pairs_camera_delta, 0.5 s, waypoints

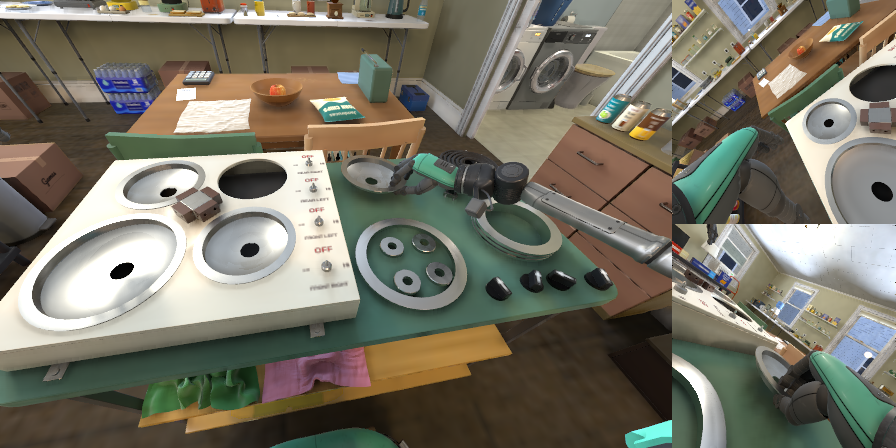R 146 -87 584, -52 31 80, -62 -78 -9, 0, tips 18 41 123, 21 55 125, 2 53 125, -12 58 120, -27 50 109. L -451 -80 286, -4 69 72, 17 72 -67, 96, tips 15 12 123, 21 -106 124, 4 -106 125, -13 -107 122, -28 -104 102. Base. Head -10 33. Camera 1195, 4 -69 -73

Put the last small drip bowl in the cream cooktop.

R: position x=-14 y=-40 z=-47 rotation rx=+0.5 ry=-0.9 rz=-1.4 thumb thumb_x=+2 thumb_y=+34 thumb_z=-19 index index_x=-2 index_y=-23 index_z=-12 middle middle_x=+2 middle_y=-11 middle_z=-6 ring ring_x=+0 ring_y=-2 ring_z=+0 little little_x=+0 little_y=+0 little_z=+0 | L: position x=+0 y=+0 z=+0 | base forward=+0 left=+0 turn_left=+0.0
